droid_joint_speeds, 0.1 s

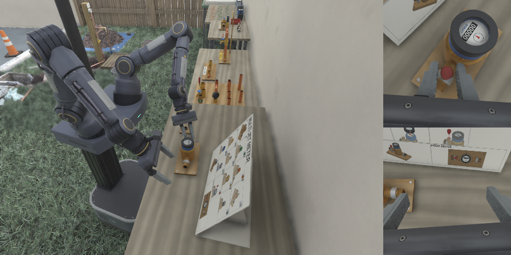R joints -12 23 -33 110 52 22 95, 536 -278 1037, 58 21 -79, 34 -94 0, 110. L joints 14 55 38 112 -111 26 -119, 503 -11 935, 43 -43 -79, -71 -71 1, 24. Torso joints 583. Base. Camera 811 -722 1673, -29 70 -66, 93 37 -1

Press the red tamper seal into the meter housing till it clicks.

[0.00, 0.00, 0.00, 0.00, 0.00, 0.00, 0.00, 0.00, 0.01, -0.04, 0.01, 0.04, 0.01, -0.01, 0.00, 0.78, 0.000, 0.000, 0.000, 0.00]
